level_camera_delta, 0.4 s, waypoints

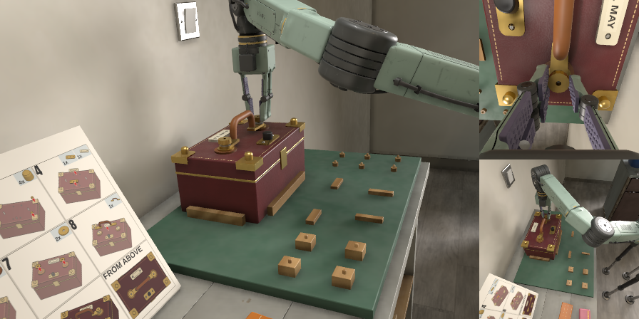R 21 239 985, 0 100 0, -92 0 40, 24. Camera 1223, -3 34 94, 100 8 0

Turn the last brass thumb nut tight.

R500500500500567500490
